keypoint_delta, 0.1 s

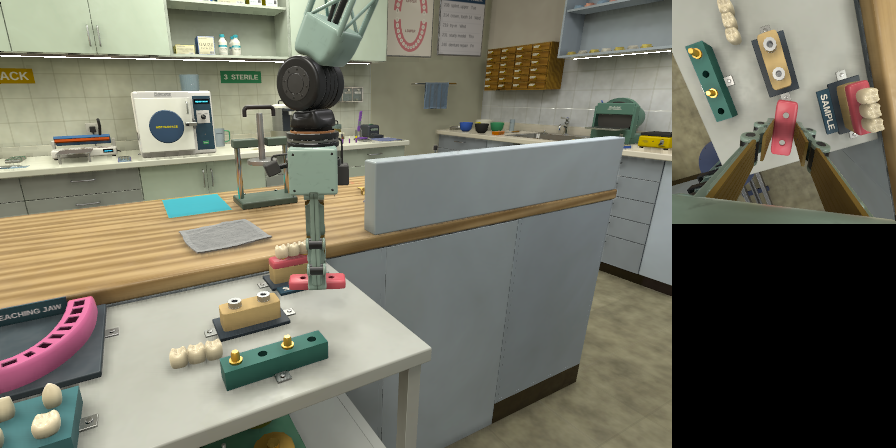R -40 322 701, 0 100 0, -3 0 100, 40. Camera 408, 0 31 95, 100 1 0

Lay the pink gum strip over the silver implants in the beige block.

R451487484509500507489500493
